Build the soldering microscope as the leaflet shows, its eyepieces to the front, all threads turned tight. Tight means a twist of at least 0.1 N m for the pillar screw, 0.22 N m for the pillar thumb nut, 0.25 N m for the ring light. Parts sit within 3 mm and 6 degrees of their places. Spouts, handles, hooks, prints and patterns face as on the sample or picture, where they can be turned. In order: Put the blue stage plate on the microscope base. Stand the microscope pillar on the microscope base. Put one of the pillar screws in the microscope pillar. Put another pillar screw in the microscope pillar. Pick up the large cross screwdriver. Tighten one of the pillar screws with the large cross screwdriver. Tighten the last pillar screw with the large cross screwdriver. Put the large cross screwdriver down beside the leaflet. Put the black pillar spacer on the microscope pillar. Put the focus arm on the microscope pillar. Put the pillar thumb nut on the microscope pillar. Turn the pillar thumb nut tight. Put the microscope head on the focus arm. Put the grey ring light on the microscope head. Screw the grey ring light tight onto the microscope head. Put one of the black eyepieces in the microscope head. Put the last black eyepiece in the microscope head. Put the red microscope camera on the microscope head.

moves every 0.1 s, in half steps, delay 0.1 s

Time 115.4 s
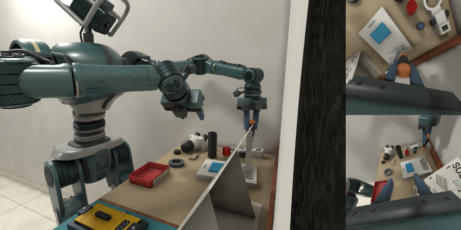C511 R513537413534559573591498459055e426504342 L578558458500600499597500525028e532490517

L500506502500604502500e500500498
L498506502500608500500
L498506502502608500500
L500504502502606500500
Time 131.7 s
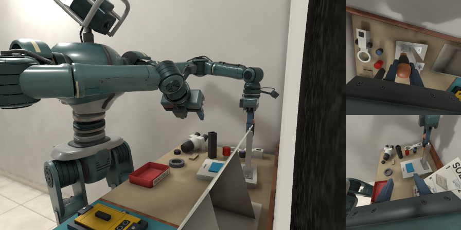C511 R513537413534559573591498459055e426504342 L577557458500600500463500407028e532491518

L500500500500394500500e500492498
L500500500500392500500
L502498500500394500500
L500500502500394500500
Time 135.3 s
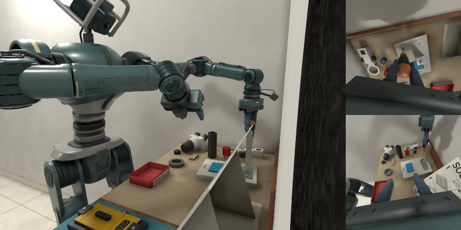C511 R513537413534559573591498459055e426504342 L577559459500600500416500445028e532492518

L500504500498606500500
L502504500498606500500e498500502
L500504500498608500500
L500504500500608500500
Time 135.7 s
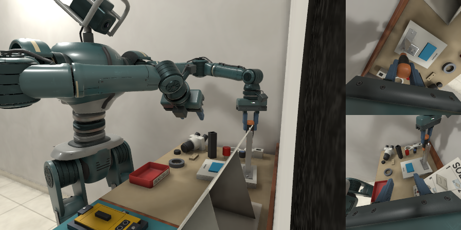C511 R513537413534559573591498459055e426504342 L577559459500600500402500520028e532493518

L500504500500608500500
L500504500498606500500e500498500
L500504500498598500500
L500504500500564502500
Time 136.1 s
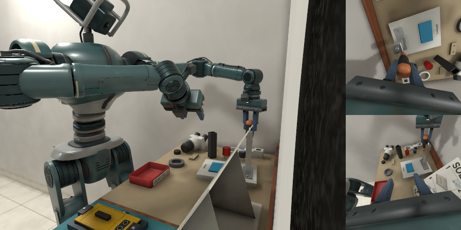C511 R513537413534559573591498459055e426504342 L577559459501600500445501583028e532493519

L500504500500526502500
L498504500
hold
L498502500
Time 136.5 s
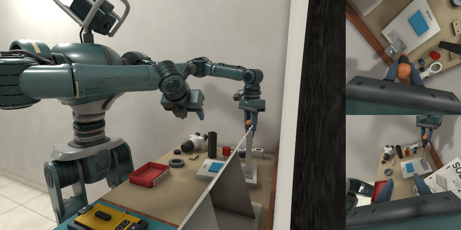C511 R513537413534559573591498459055e426504342 L578559459501600499471501596028e532493519

L498494500
L498484500500492502500
L498484498500456502500
L500492498500418500500
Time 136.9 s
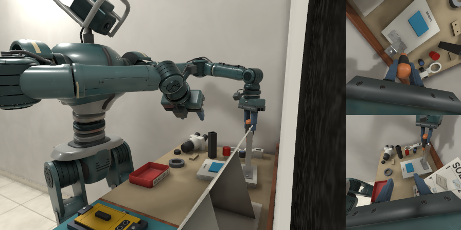C511 R514537413534559573591498459055e426504342 L577558459500600500469500595028e532493519

L500500498500398500500
L500502500500392500500e502496498
L500502500500392500500
L500500498500392500500
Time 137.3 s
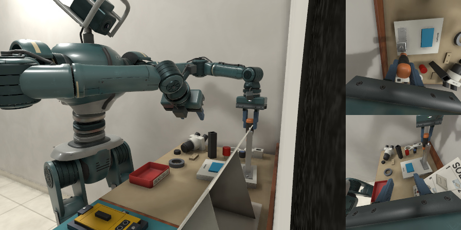C511 R513537413534559573591498459055e426504342 L577557459500600499416500555028e532492519

L500500498500392500500e501492496
L500500498500394500500
L500500498500394500500
L500500500500394502500
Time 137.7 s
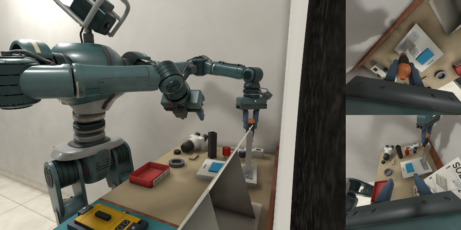C511 R513537413534559573591498459055e426504342 L577557459501600499402500479028e532491519

L500500500500392502500
L500500500500394500500e502496498
L502500500500394500500
L502500500500394500500
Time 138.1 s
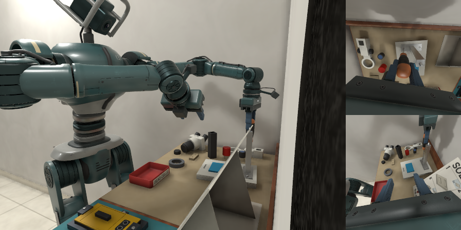C511 R513537413534559573591498459055e426504342 L577557459500600500446500416028e532491518

L500500500500392500500e500492498
L500498500500394500500
L500498500500392500500
L502500502500394500500
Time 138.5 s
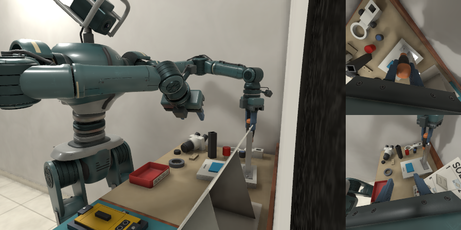C511 R513537413534559573591498459055e426504342 L577557458500600499521499402028e532490518

L502500502500394500500
L500500502500394500500e500494500
L500500500500394500500
L500498500500394500500
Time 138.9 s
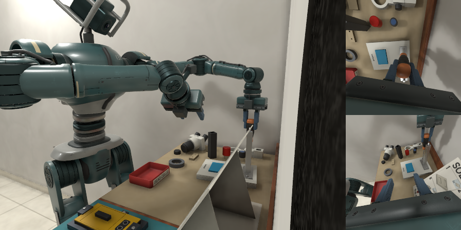C511 R513537413534559573591498459055e426504342 L578557459500600500584500446028e532490518

L500500500500392500500e500492498
L500500502500402500500
L500498500500438500500
L500498500500476500500
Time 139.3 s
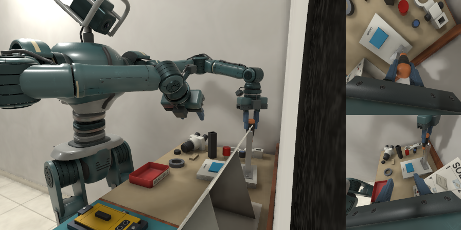C511 R513537413534559573591498459055e426504342 L578557459500600499598500519028e532489518

L500500500
hold
hold
L500500498
L499502496
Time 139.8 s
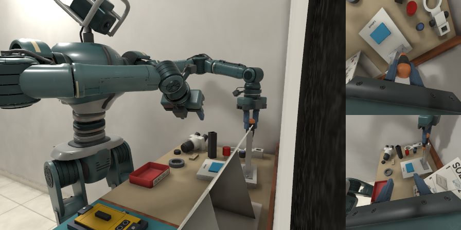C511 R513537413534559573591498459055e426504342 L578557459500600499596500529028e532489518

L499508496500498500500
L500512498
L500510502
L498504502500508500500
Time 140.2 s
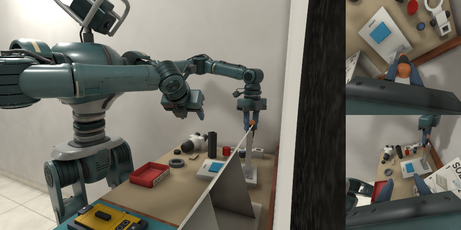C511 R513537413534559573591498459055e426504342 L578559458501600500595500530028e532490517

L498504502500544502500
L498504502500584502500
L498504502500604500500e500504502
L498504502500608500500
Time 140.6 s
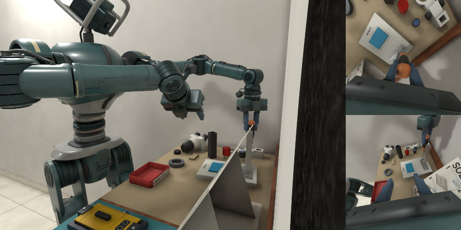C511 R513537413534559573591498459055e426504342 L578559458500600499600500500028e532490517

L500504502502606500500
L500504500502608500500e501500496
L500504502502608500500
L500504502500608500500
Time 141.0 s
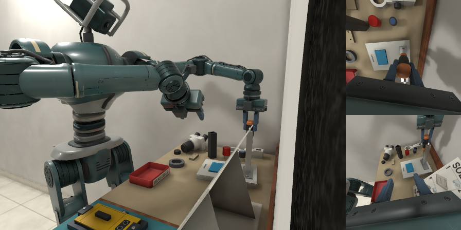C511 R513537413534559573591498459055e426504342 L577559458500600499571499429028e532491518

L500504502500608500500
L500504502500606500500e500500500
L500504500500608500500
L500504500500608500500
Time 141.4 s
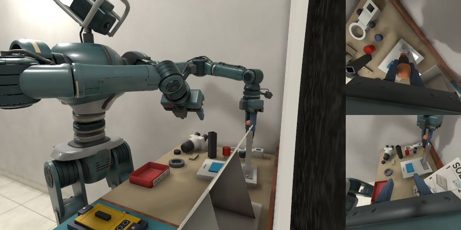C511 R513537413534559573591498459055e426504342 L577559458500600499500499400028e532492518

L500504500500608500500
L500504500500608500500e498502502
L500504500498606500500
L500504500498608500500
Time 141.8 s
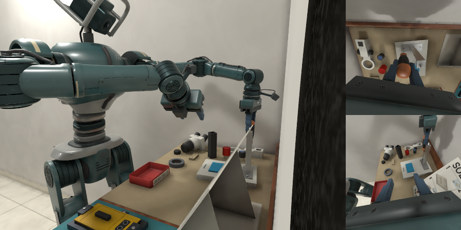C511 R513537413534559573591498459055e426504342 L577559458500600500429500429028e532492518

L500504500498606500500e498498502
L498504500498608500500
L498504500498608500500
L500504500498606500500
